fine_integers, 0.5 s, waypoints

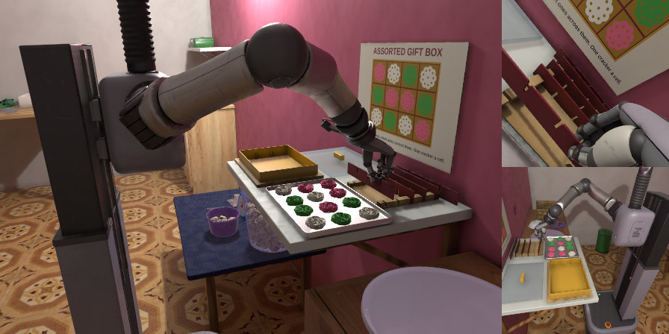R 558 -140 62, 1 0 -100, 100 5 1, 0, tips 13 34 104, 19 46 105, 5 45 105, -9 35 50. Base. Camera 102 -879 382, 20 93 -32, 97 -22 -4
55757,-13960,6184,21585,22774,94,0,1257,3421,10425,1940,4637,10537,519,4524,10530,-865,3476,4997,0,0,0

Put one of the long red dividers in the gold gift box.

55788,-13951,7809,21592,22783,78,0,1257,3921,10325,1926,4403,10464,549,4152,10347,-863,3479,4988,-2,-4,-2
